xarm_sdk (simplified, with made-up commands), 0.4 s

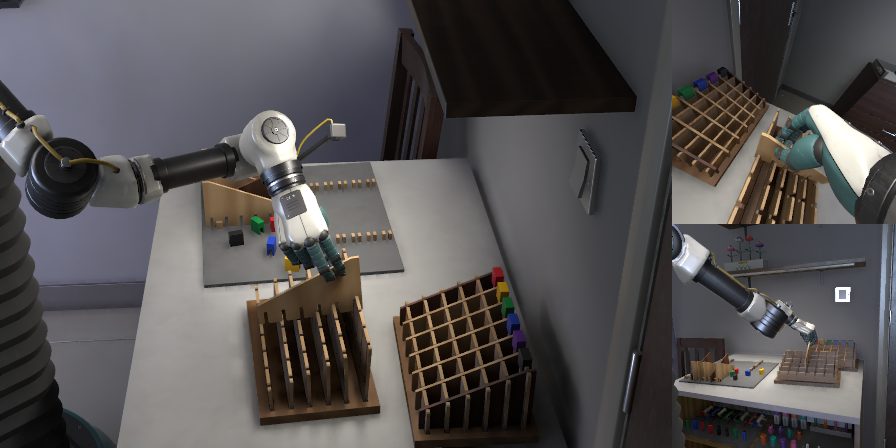R 352 -713 171, 27 -27 -92, -59 -80 6, 0, tips 15 39 124, 23 54 125, 5 54 125, -10 43 56, -22 42 51. Base. Camera -529 -1689 1067, 57 63 -53, 74 -68 -1
arm.set_servo_cartesian([351.6, -712.8, 171.2, 176.5, -22.3, -35.2])
arm.set_gripper_position(0)
arm.move_thumb(15.2, 39.4, 124.1)
arm.move_index(23.4, 54.3, 125.4)
arm.move_middle(5.4, 54.4, 125.2)
arm.move_ring(-10.4, 43.1, 55.6)
arm.move_little(-22.0, 41.8, 50.7)
base.move(0.0, 0.0, 0.0)

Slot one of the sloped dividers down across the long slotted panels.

arm.set_servo_cartesian([351.4, -713.0, 163.5, 176.5, -22.2, -35.3])
arm.set_gripper_position(5)
arm.move_thumb(16.7, 53.6, 119.1)
arm.move_index(21.6, 47.0, 122.4)
arm.move_middle(5.1, 45.7, 120.9)
arm.move_ring(-10.6, 43.4, 55.4)
arm.move_little(-21.6, 41.8, 50.7)
